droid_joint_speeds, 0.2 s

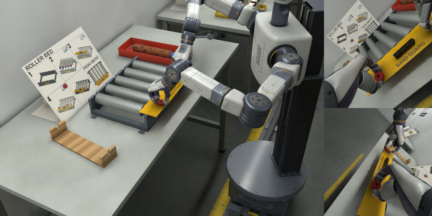R joints 112 33 -103 115 -91 48 -151, 469 11 107, 0 0 -100, 54 84 0, 23, tips 16 26 124, 24 65 125, 6 64 125, -10 40 64, -21 40 58. L joints 91 55 -80 97 90 -65 3, 594 216 106, -1 1 -100, -76 65 1, 23, tips 15 -28 124, 24 -66 125, 7 -66 125, -10 -43 56, -22 -42 51. Torso joints 571. Base. Camera 626 1477 1032, -2 -80 -60, -100 7 -5

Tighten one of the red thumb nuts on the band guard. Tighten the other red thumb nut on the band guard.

[0.14, -0.08, -0.10, 0.14, -0.44, 0.12, 0.94, 0.92, 0.006, 0.033, -0.026, -0.002, -0.020, -0.009, 0.000, -0.017, -0.012, 0.000, 0.000, -0.008, 0.001, -0.004, -0.007, 0.00, 0.00, 0.00, 0.00, 0.00, 0.00, 0.00, 0.92, 0.000, 0.000, 0.000, 0.000, 0.000, 0.000, 0.000, 0.000, 0.000, 0.000, 0.000, 0.000, 0.000, 0.000, 0.000, 0.000, 0.000, 0.000, 0.00]
